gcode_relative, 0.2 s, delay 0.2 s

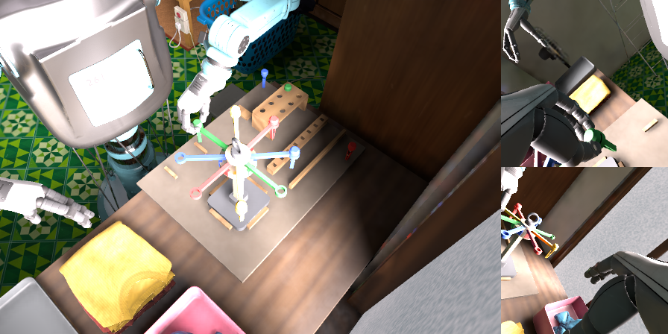R 447 -283 353, 26 22 -94, 72 61 34, 96, tips 15 -12 123, 21 106 124, 4 106 125. L 383 69 265, 0 0 -100, -8 100 -1, 14, tips 15 -30 124, 22 -61 125, 4 -57 125. Base. Camera 879 -238 991, -37 37 -85, 68 73 2

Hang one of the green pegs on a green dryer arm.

T2 G91 G1 X0.0 Y0.7 Z-0.2 A0.0 B0.0 C0.0 S0.2
